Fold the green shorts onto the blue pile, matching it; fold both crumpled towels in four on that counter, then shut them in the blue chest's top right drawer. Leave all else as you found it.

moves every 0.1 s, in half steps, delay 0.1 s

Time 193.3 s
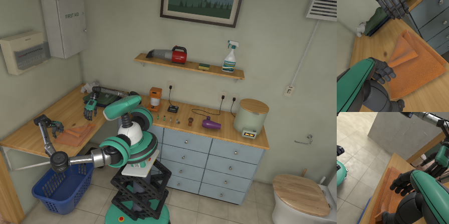C532 R380756620500600500474500403050t515514624i521579625m504580625r488580622l472581610e451738681 L333764569501600505482505402050t515486624i521421625m504420625r487420622l472418609e374742482

B504500500
B512501500
B519502500
B525502500
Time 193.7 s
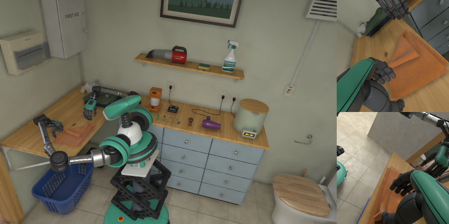C532 R378756620500600500474500403050t515514624i521579625m504580625r488580622l472581610e446738682 L330763569500600505481505402050t515486624i521421625m504420625r487420622l472418609e370742483

B529502501
B530503501
B528503500
B524502500
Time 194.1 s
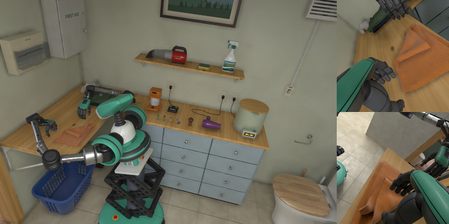C532 R364756623500600500475500403050t515514624i521579625m504580625r488580622l472581610e434738685 L317764572501600505482505402050t515486624i521421625m504420625r487420622l472418609e357742485

B517501500
B510501500
hold
hold
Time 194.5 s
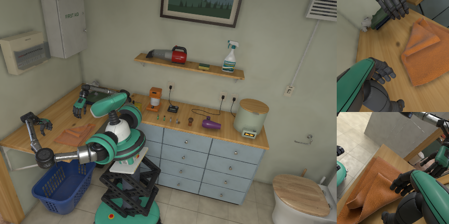C532 R358756624500600500475500403050t515514624i521579625m504580625r488580622l472581610e429738686 L311764573501600505482505402050t515486624i521421625m504420625r487420622l472418609e352742486

hold
hold
hold
R502500456t500499500i500501500r500501500l500501500 L514510507
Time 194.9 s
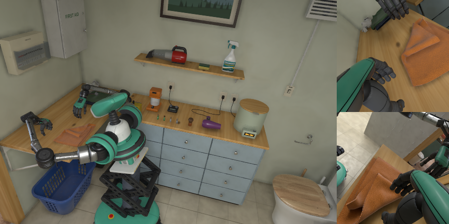C532 R358756624500600500475500403050t515514624i521579625m504580625r488580622l472581610e429738686 L311764573501600505482505402050t515486624i521421625m504420625r487420622l472418609e352742486

R507500414502500500500i500502500m500501500r500502500l500502500 L528520514i500499500
R508504400504500499500 L532524515
R505508406502502500500t500498500i500502500m500502500e455484475 L528522514500498500500
R503510415502502500500r500501500l500501500 L525520513
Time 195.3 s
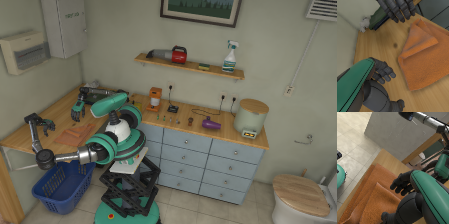C532 R359757607501600502474502403052t515513624i521581625m504580625r488581622l472583610e420737682 L316768576501600505482505402051t515486624i521420625m504420625r487420622l472418609e353744485

R503510423r500501500 L524518513m500499500r500499500l500499500
R500512430m500501500r500501500 L521514512498500500500
R498512439502502500500r500501500 L516510509
R498514445 L512508506
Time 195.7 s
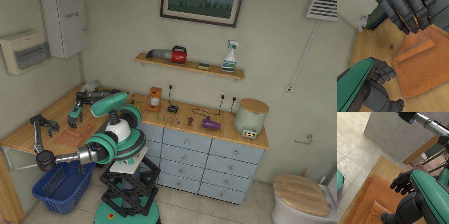C532 R359760589501600503473504404055t515512624i521582625m504582625r488582622l472584610e411735676 L321772579500600504482504402051t515486624i521420625m504420625r487419622l472417609e353745484

R497518451e472492476 L507506503500498500500
R496522456500500502500
R495524458
R495528462500500500500
